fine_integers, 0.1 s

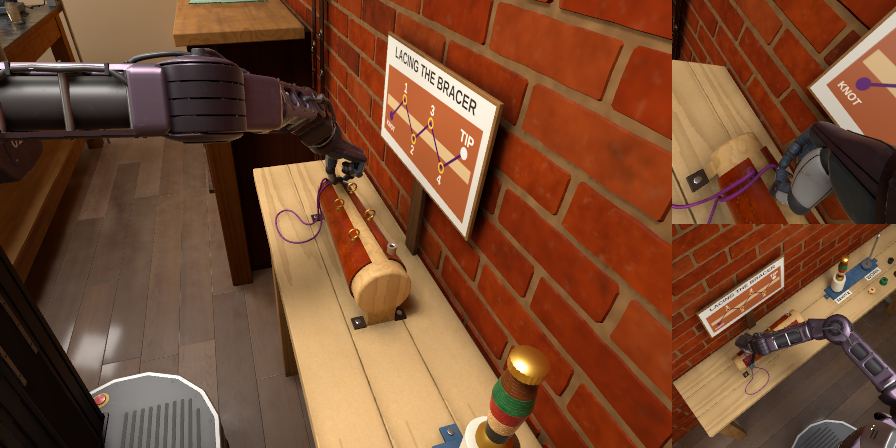R 615 48 116, 0 -3 -100, 94 33 0, 0, tips 15 31 90, 16 44 92, 6 38 53, -8 34 48, -18 34 44. Base. Camera 399 -661 568, 22 77 -60, 96 -27 1
61493,4773,11571,18097,25465,-288,0,1487,3070,9033,1577,4421,9196,582,3761,5318,-826,3439,4849,-1805,3399,4359,0,0,0

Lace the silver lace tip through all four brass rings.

61921,4966,11511,20319,23875,-167,0,1573,3954,8577,1774,3525,8599,582,3763,5307,-832,3451,4841,-1805,3495,4262,9,12,4
